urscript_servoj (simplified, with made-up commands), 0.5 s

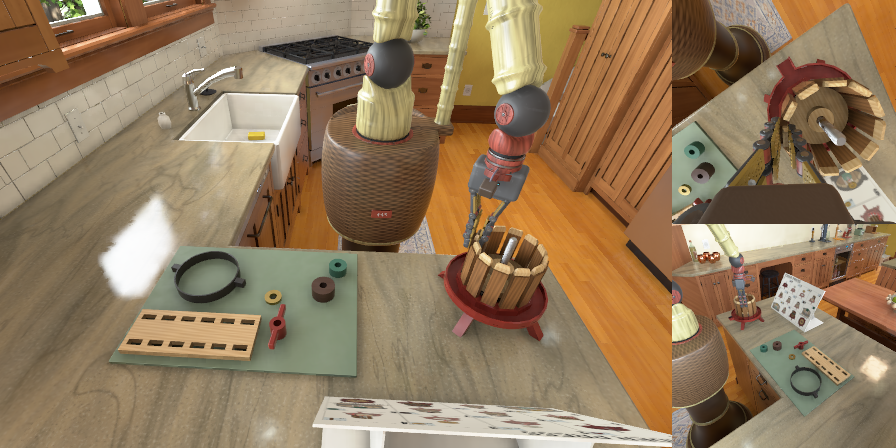R joints -24 2 41 106 -2 30 -122, 457 171 177, 0 -1 -100, 53 85 -1, 10. Torso joints 413. Base. Camera 1028 -127 653, -79 -1 -62, -2 100 1
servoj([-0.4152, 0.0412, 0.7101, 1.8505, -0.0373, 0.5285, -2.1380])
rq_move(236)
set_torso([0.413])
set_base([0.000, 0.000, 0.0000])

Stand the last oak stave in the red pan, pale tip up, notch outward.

servoj([-0.4128, 0.0566, 0.7219, 1.8458, -0.0381, 0.5056, -2.1391])
rq_move(255)
set_base([0.000, 0.000, 0.0001])
